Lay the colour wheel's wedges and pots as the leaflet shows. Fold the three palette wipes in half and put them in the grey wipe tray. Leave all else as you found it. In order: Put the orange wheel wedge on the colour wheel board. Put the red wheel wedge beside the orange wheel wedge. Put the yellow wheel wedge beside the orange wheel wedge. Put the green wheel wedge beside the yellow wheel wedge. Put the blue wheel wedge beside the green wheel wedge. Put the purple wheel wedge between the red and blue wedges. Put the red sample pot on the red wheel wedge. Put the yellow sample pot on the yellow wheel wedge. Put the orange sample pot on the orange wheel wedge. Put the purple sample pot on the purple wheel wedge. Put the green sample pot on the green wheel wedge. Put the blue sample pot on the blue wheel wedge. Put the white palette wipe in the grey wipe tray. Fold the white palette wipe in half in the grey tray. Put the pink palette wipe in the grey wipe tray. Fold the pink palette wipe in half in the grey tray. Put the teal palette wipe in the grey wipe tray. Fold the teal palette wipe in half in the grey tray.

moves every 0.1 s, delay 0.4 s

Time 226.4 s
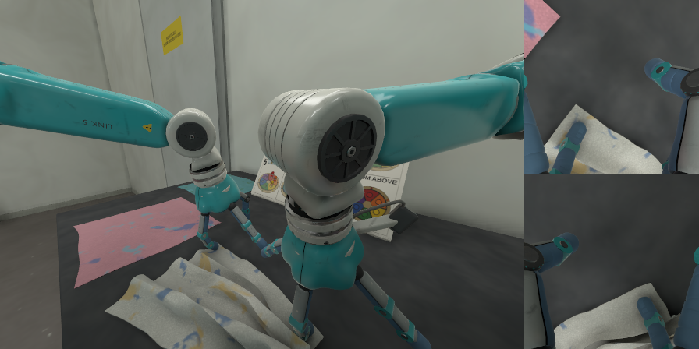C516 R516555297520595523438530428076t500455624i596500609m500545623r404500608e575493303 L480556334520595523562469572076t500545623i597500608m500455624r408500612e406488290

R501500501501500500500 L502500500501500499500
R503501502 L503500502
R505501504501500499500 L504500504m500501500
R507500507501500498500 L506500506501500499500
R509501509502500498500 L507500508502500498500m500503500
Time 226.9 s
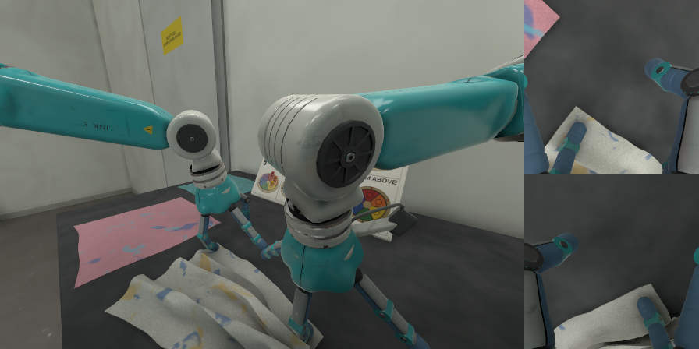C516 R516556297520595523438530427076t500455624i596500609m500545623r404500608e575493303 L480556334520595523562469572076t500545623i597500608m500455624r408500612e406488290

R510501510502500498500m500495501 L508500509m500504500
R511501511503501497500m500493501 L508500509502499499500m500505500
R512501512m500491501 L509499510503500498500
R512501512503500497500m500489501 L508499510m500505500
R512500511503500497500m500489501 L508499509502500498500m500504500
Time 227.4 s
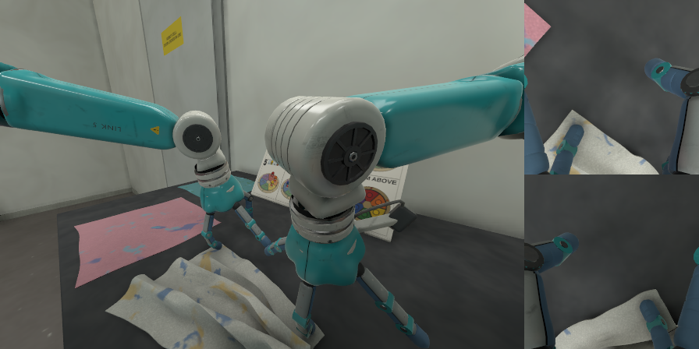C516 R518555300520595524439531428082t500455624i596500609m500550622r404500608e577492303 L482556337522595524562467572079t500545623i597500608m500452623r408500612e408489291

R511500511503500497500m500490501 L509499508502500498500
R510500510503500498500m500493500 L508499509
R510499510503500498500 L508499509502500499500r498500498
R509499509502500498500m500498500 L508499509502500498500m500501500
R509499509502500498500 L508499508502500498500
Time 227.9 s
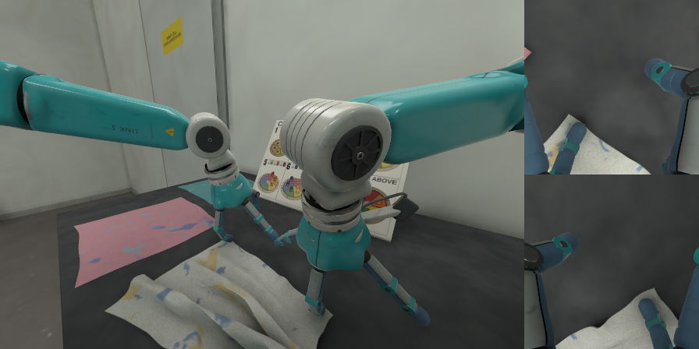C516 R523555305523594526439535429077t500455624i596500609m500545623r404500608e581490302 L486556342524593527561464571075t500545623i597500608m500456623r408500612e412490291

R509500509m500503500 L508500508502500498500r498500498
R509500509502500499500m500504500 L508500509502500499500m500501501
R509500509502500498500m500504500 L508500509502500499500m500500501
R510501510m500503500 L508500509502500498500
R511501511502501498500 L509500510503500498500r496500497
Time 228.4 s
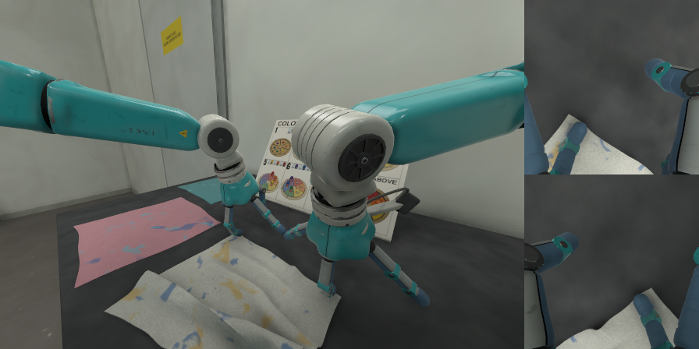C516 R528555311526592530440540430071t500455624i596500609m500540623r404500608e585488302 L490556347526592530560460570075t500545623i597500608m500456623r409500613e418491292

R512501511m500498501 L509501510503500498500
R512501512503500497500 L509501510m500503501
R511501511m500495502 L509500510502500498500m500504501r497500497
R511501511503500497500m500494502 L509500510503500498500m500505501r497500497
R511501511m500493502 L509500510503500498500m500506501r497500497
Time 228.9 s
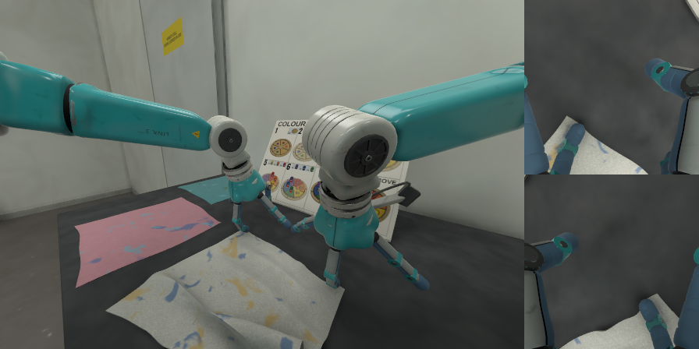C516 R532554315527591532441542431080t500455624i596500609m500549622r404500608e588487302 L494555351528591532559458569078t500545623i597500608m500453623r410500614e422492293

R511501512503501497500m500492501 L509500510502500498500r498500498
R511501511m500493501 L509499510502500498500m500504500
R510500510503500498500m500494500 L509499509502500498500
R509500509 L508499509502500498500r498500498
R508499508502500498500 L507498508502500498500m500501500r498500498
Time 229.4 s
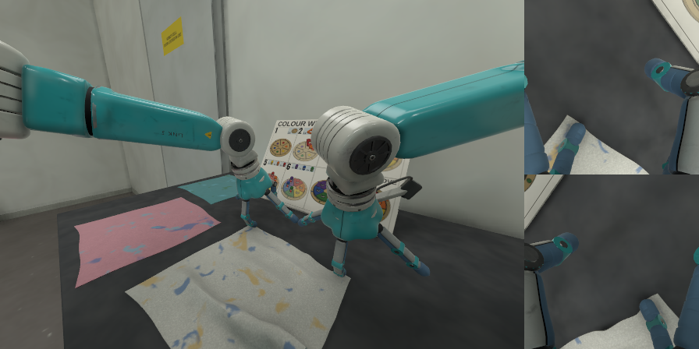C516 R536554320529589534442545432079t500455624i596500609m500548623r404500608e591486301 L498555356529589535558454568077t500545623i597500608m500455623r407500612e427492293

R507499506m500501500 L505499506502500499500m500499500r498500498
R504499504501500499500m500503500 L504499504502500499500
R503500503501500499500m500504500 L503499503m500497500
Lr496500497
Rm500503500 L501499500
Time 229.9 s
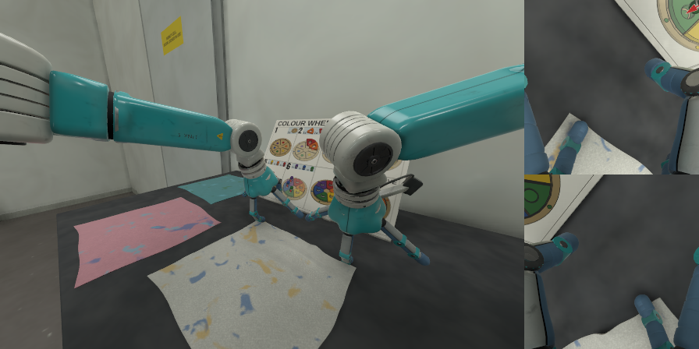C516 R541554326532587537443549434072t500455624i596500609m500541624r404500608e593485300 L502555361532587537557451566074t500545623i597500608m500458623r409500613e433494292

Rm500503500 Lm500498500
Lm500498500r497500497
Rm500504500 Lm500498500r497500497
R501499500 Lm500497500r497500497
R501497500 L500496499r498500498
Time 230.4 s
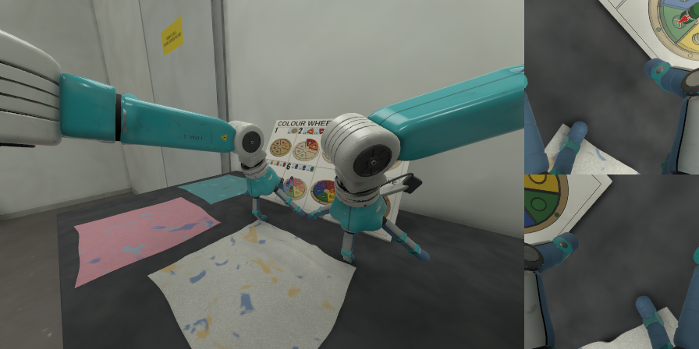C516 R543554327533587538443550434075t500455624i596500609m500543623r404500608e594484300 L503555362533586538556450566075t500545623i597500608m500457623r408500613e435494292

R500494499 L500493499
R499489498m500503500 L499489499m500499500
R495488494499500502500m500499500 L495488494499499501500r498500498
R489491486496501504500 L489491488496499504500m500501500r498500498
R483495480494503506500 L484494482493500506500r498500498
R479497476493503508500 L481497478491500507500
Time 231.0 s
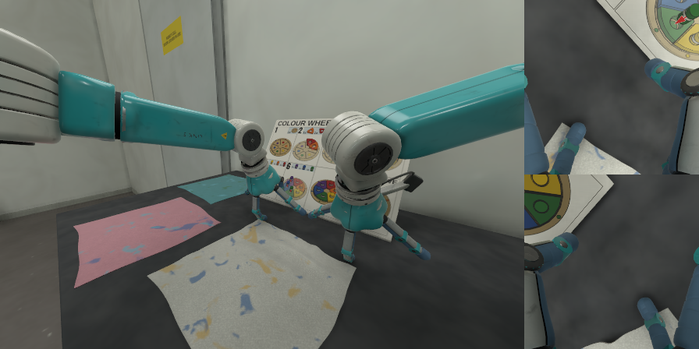C516 R543553327533587538444550434078t500455624i596500609m500546623r404500608e594484299 L503554362533586538556450566077t500545623i597500608m500454623r408500612e435493292

R479499474492503508500 L479499476491499507500
R479500474492503508500 L479500475491499508500r496500497
R478500475492503508500 L479500475491499508500
R478501475492503508500 L479501476491499508500
R479500475492503508500 L479501476491499508500r497500497
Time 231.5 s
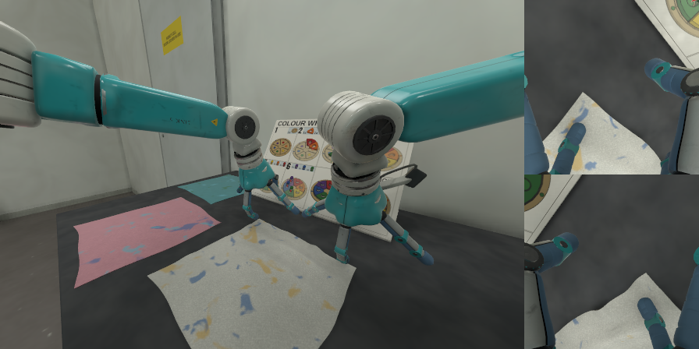C516 R536550320526592530438540433077t500455624i596500609m500546623r404500608e593484300 L497551355526592531559460570077t500545623i597500608m500454623r410500614e428489293

R479500474492503509500 L479500476491500508500r497500497
R479500474492503509500 L479500475490500507500r497500497
R479501474492503508500 L479501475490499508500r498500498
R482503479493502507500 L482503480492499507500
R488507485495501505500 L489506487495500504500
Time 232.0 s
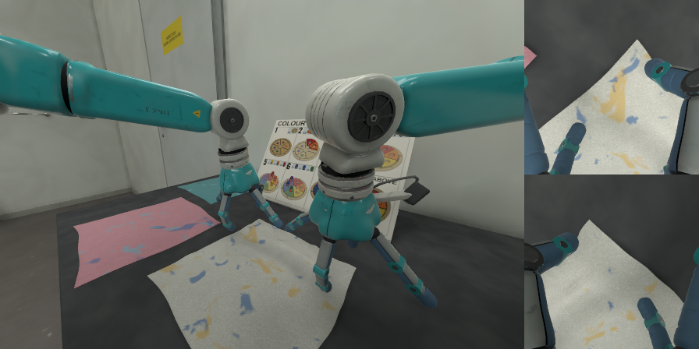C516 R525551306514598515430520432077t500455624i596500609m500546623r404500608e589488301 L486552342512598515562480576077t500545623i597500608m500455623r407500611e421486293

R494508492 L495508494r498500498
R498509496499501501500 L499509497r498500498
R500508499 L500508499r498500498
R500506500500500500500 L500505500
R500503500 L500502500
